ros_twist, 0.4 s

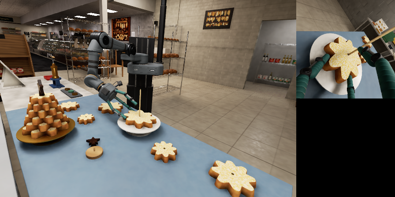R 610 -8 900, 33 82 -47, 17 43 88, 93. Camera 1381 80 1249, -94 0 -33, -2 100 6

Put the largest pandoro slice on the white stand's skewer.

twist: {linear: {x: 0.000, y: 0.000, z: -0.004}, angular: {x: 0.00, y: 0.00, z: 0.00}}
gripper: {position: 0.092}
